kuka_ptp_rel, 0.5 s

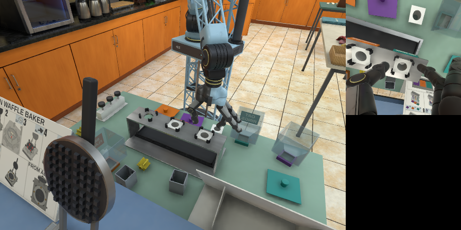R joints -27 40 21 102 -19 41 -60, 549 456 200, 0 1 -100, -48 87 1, 72, tips 0 -49 176, 30 122 160, 0 47 178, -30 123 158. Torso joints 515. Camera 1123 800 732, -58 -54 -61, -69 72 2

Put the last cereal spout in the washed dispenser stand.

PTP_REL {A1 5.78, A2 -3.22, A3 9.34, A4 10.07, A5 -8.20, A6 -2.98, A7 -25.32}
GRIP(73.7)
